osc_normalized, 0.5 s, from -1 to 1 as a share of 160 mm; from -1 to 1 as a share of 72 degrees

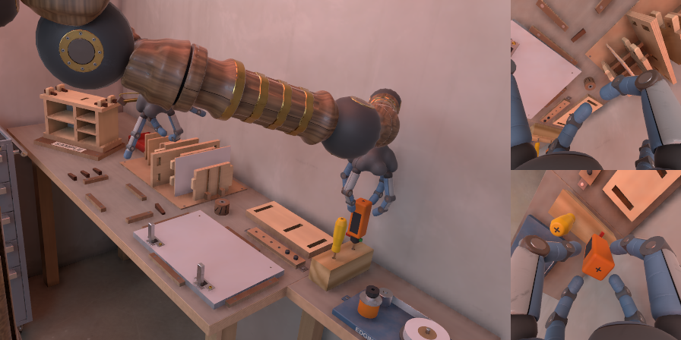R 854 -247 223, 0 0 -100, 100 -7 0, 69, tips 0 -44 179, 45 -1 179, 2 44 179, -46 1 179. L 580 319 266, 31 1 -95, -5 100 -1, 24, tips 0 22 163, 146 0 158, 0 -22 163, -145 0 159. Base. Camera -194 -890 822, 63 66 -41, 75 -66 10

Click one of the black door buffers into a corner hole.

[-0.205, -0.215, 0.346, -0.030, -0.128, 0.040, 0.29, 0.000, -0.007, -0.002, 0.000, 0.000, 0.000, -0.008, -0.002, 0.002, 0.000, 0.000, 0.000, 0.218, -0.590, -0.165, 0.018, -0.017, -0.093, 0.75, 0.000, 0.000, 0.000, 0.000, 0.000, 0.000, 0.000, 0.000, 0.000, 0.000, 0.000, 0.000, 0.000, 0.000, 0.000]
